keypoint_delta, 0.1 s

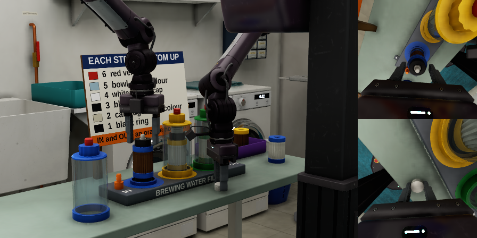R 115 423 1449, 0 100 0, -27 0 96, 32. L -98 288 1420, 1 100 0, 94 -1 -34, 62. Base. Camera 1218, 0 16 99, 100 0 0

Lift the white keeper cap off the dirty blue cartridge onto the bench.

R500501500511499461489499538 L500500500462500513537500487 B500500500
